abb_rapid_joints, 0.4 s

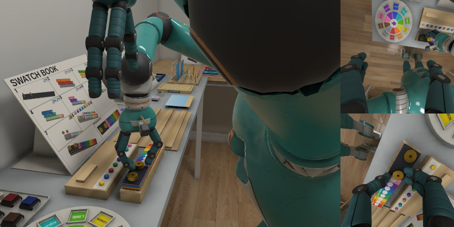R joints 142 39 -93 107 111 -75 67, 402 43 73, 0 0 -100, 89 45 0, 26, tips 0 -22 145, 12 21 146, -12 21 146. L joints 170 85 -92 103 -47 115 -30, 375 250 346, 0 0 -100, 0 -100 0, 126, tips 0 75 145, 12 -74 147, -12 -74 147. Torso joints 338. Base. Camera 266 624 431, 9 -93 -36, -99 -10 0
T_ROB_R: MoveAbsJ [142.3,39.2,-92.6,107.3,111.3,-74.5,66.7], vmax, fine, tool0;
T_ROB_R: g_MoveTo 26.3;
T_ROB_R: Set_thumb [0.0,-22.2,145.1];
T_ROB_R: Set_index [11.5,21.4,146.2];
T_ROB_R: Set_middle [-11.5,21.0,146.1];
T_ROB_L: MoveAbsJ [169.9,85.5,-91.7,102.9,-47.1,115.4,-30.2], vmax, fine, tool0;
T_ROB_L: g_MoveTo 126.1;
T_ROB_L: Set_thumb [0.0,75.1,145.4];
T_ROB_L: Set_index [11.5,-74.1,146.5];
T_ROB_L: Set_middle [-11.5,-74.1,146.5];
Set_torso [338.3];
Set_base [0.0,0.0,0.0];

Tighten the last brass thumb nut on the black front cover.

T_ROB_R: MoveAbsJ [137.3,39.2,-86.6,107.1,107.6,-79.8,13.7], vmax, fine, tool0;
T_ROB_R: g_MoveTo 26.2;
T_ROB_R: Set_thumb [0.0,-22.4,145.0];
T_ROB_R: Set_index [11.5,20.7,146.1];
T_ROB_R: Set_middle [-11.5,21.1,146.0];
T_ROB_L: MoveAbsJ [169.9,85.4,-91.6,102.8,-47.0,115.5,-30.2], vmax, fine, tool0;
Set_base [-0.1,-0.2,0.0];
